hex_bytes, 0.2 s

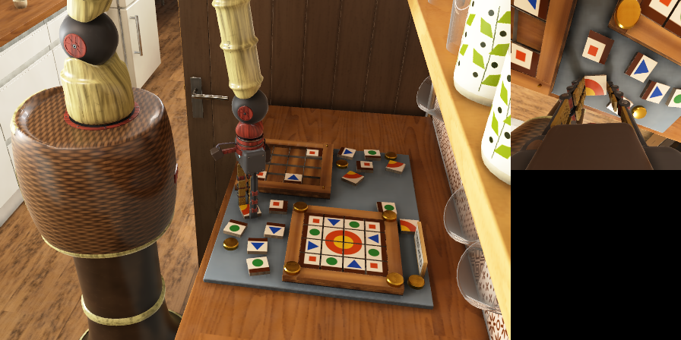R -10 805 1051, 0 100 0, 30 0 -95, 45. Base. Camera 843, 0 55 83, 100 0 0

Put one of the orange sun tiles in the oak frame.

8008007F0800800800B83800800800
